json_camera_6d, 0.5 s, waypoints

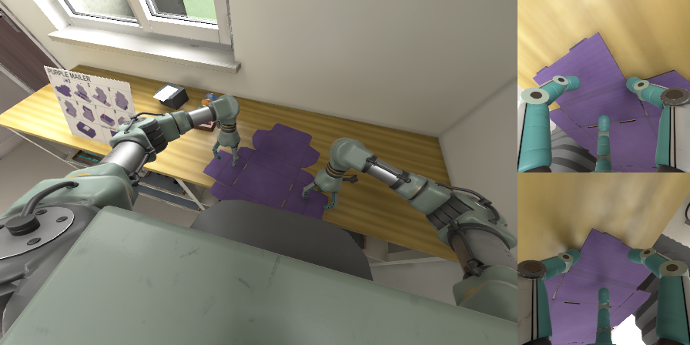R 233 98 681, -10 67 73, -46 62 -63, 74, tips 0 -44 147, 39 23 147, -39 23 147. L -134 -69 780, -11 67 73, 45 -62 64, 72, tips 0 43 146, 39 -22 147, -39 -22 147. Base. Head 15 59. Camera 660, 0 -51 -86
{"right": {"position": [0.233, 0.098, 0.681], "rotation": [0.884, 0.401, -0.241, -0.456, 0.624, -0.635], "gripper": 0.074, "thumb": [0.000, -0.044, 0.147], "index": [0.039, 0.023, 0.147], "middle": [-0.039, 0.023, 0.147]}, "left": {"position": [-0.134, -0.069, 0.780], "rotation": [-0.887, -0.397, 0.235, 0.448, -0.622, 0.642], "gripper": 0.072, "thumb": [0.000, 0.043, 0.146], "index": [0.039, -0.022, 0.147], "middle": [-0.039, -0.022, 0.147]}, "base": [0.000, 0.000, 0.000], "head": [0.261, 1.032]}

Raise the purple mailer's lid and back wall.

{"right": {"position": [0.242, 0.108, 0.677], "rotation": [0.878, 0.413, -0.243, -0.465, 0.612, -0.640], "gripper": 0.075, "thumb": [0.000, -0.046, 0.147], "index": [0.039, 0.023, 0.146], "middle": [-0.039, 0.023, 0.146]}, "left": {"position": [-0.120, -0.065, 0.779], "rotation": [-0.875, -0.414, 0.250, 0.470, -0.606, 0.642], "gripper": 0.076, "thumb": [0.000, 0.048, 0.147], "index": [0.039, -0.022, 0.147], "middle": [-0.039, -0.022, 0.147]}, "base": [0.000, 0.000, 0.000], "head": [0.259, 1.032]}
